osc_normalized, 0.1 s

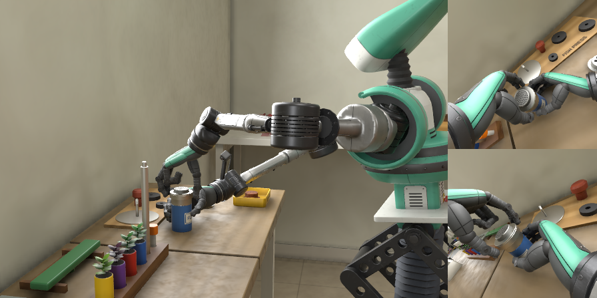R 537 297 908, -24 94 -25, 97 25 1, 47, tips 15 17 124, 22 78 125, 4 79 125, -12 79 121, -28 75 109. L 537 301 962, 0 -1 -100, -99 -13 1, 67, tips 14 -6 124, 23 -88 125, 7 -88 126, -10 -40 66, -22 -39 60. Base. Camera -210 1548 1364, 44 -88 -19, -89 -45 0

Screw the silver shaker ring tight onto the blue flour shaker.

[0.000, 0.000, 0.000, 0.000, 0.000, 0.000, 0.33, 0.000, 0.000, 0.000, 0.000, 0.000, 0.000, 0.000, 0.000, 0.000, 0.000, 0.000, 0.000, 0.000, 0.000, 0.000, 0.001, 0.002, -0.003, -0.004, 0.006, 0.317, -0.40, 0.000, 0.000, 0.000, 0.000, 0.000, 0.000, 0.000, 0.000, 0.000, 0.000, 0.000, 0.000, 0.000, 0.000, 0.000, 0.000, 0.000, 0.000]
